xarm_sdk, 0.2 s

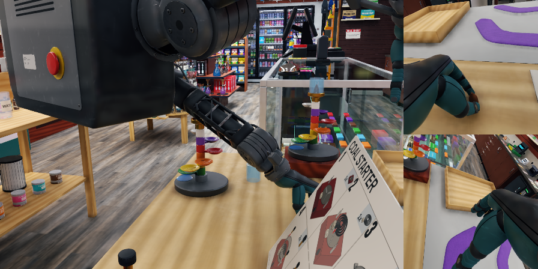R 404 -399 339, 0 0 -100, 100 0 0, 96, tips 15 -12 123, 21 106 124, 4 106 125, -13 107 122. L 394 -240 18, -20 -35 -91, -87 50 0, 5, tips 15 -32 125, 16 -62 126, 6 -43 74, -10 -40 66. Base. Camera -326 -595 437, 69 68 -25, 70 -71 -2
right.set_servo_cartesian([404.1, -399.0, 339.4, -180.0, 0.0, 90.0])
right.set_gripper_position(850)
right.move_thumb(14.9, -12.0, 123.1)
right.move_index(21.1, 105.6, 124.2)
right.move_middle(3.9, 106.3, 125.3)
right.move_ring(-12.5, 106.7, 121.6)
left.set_servo_cartesian([393.9, -240.0, 18.0, 179.8, -24.0, -119.8])
left.set_gripper_position(44)
left.move_thumb(15.0, -32.4, 124.5)
left.move_index(15.7, -61.5, 125.6)
left.move_middle(6.3, -43.2, 74.4)
left.move_ring(-10.0, -40.3, 66.3)
base.move(0.0, 0.0, 0.0)

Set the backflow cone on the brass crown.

left.set_servo_cartesian([394.0, -239.9, 18.1, 179.8, -23.9, -119.8])
left.set_gripper_position(0)
left.move_thumb(16.0, -39.4, 121.5)
left.move_index(16.7, -53.5, 122.6)
left.move_middle(6.3, -43.2, 71.4)
left.move_ring(-10.0, -40.3, 63.3)
